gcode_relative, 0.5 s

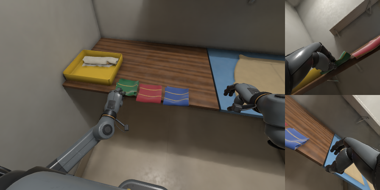R 514 -279 118, 25 0 -97, 97 0 25, 50, tips 17 13 124, 27 80 125, 6 80 125, -13 40 67. L 536 205 22, 85 0 -52, -52 -2 -85, 0, tips 17 -36 125, 24 -52 125, 6 -52 126, -13 -41 62. Base. Head 11 50. Camera 125 15 547, 62 13 -77, 20 -98 0

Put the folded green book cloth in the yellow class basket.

T1 G91 G1 X0.0 Y0.0 Z0.0 A0.0 B0.0 C0.0 S50.3
T2 G91 G1 X2.7 Y1.1 Z9.0 A0.5 B2.5 C0.4 S0.0
T2 M100 (ring) 0.0 -0.5 -2.6
